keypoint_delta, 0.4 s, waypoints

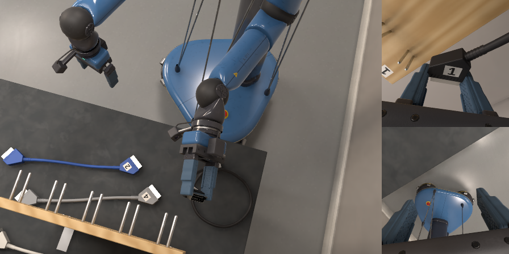R -255 977 480, 1 100 -6, -81 5 59, 94. L 16 805 116, -16 3 -99, 69 72 -9, 49. Base. Camera 1134, 0 95 31, 100 0 0

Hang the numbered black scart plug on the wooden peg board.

R500500500 L502478497482458497511477505 B501500500
